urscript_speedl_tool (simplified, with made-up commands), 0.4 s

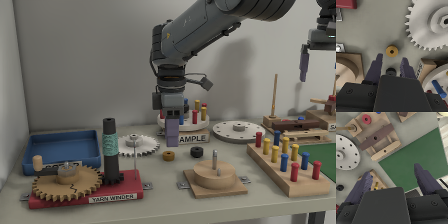R 409 204 927, 0 100 0, 98 0 -18, 94. L 9 333 825, 0 100 0, -8 0 100, 41. Base. Camera 388, 0 31 95, 100 0 0

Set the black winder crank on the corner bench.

right: speedl(in_tool([0.000, 0.000, 0.000, 0.00, 0.00, 0.00]), a=5)
right: rq_move(0)
left: speedl(in_tool([0.001, 0.000, -0.020, 0.00, 0.01, 0.00]), a=5)
left: rq_move(145)
set_base([0.000, 0.000, 0.000])
